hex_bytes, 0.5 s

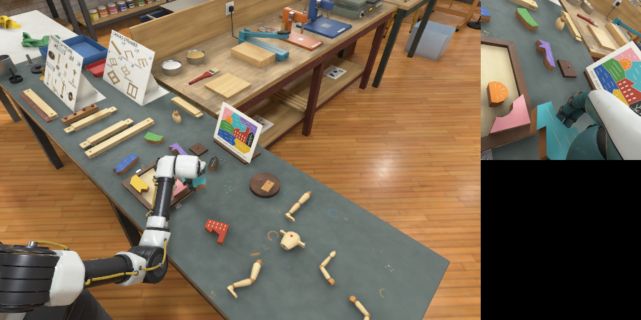R -184 907 789, -1 100 1, -2 -1 100, 48, tips 15 13 125, 23 77 125, 7 75 125, -10 43 56, -22 42 51. Base. Camera 1887, 0 71 71, 100 0 0

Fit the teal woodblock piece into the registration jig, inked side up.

DDCB6E8B57EA81193AA71800800800800800800800800800800800800800800800800800800
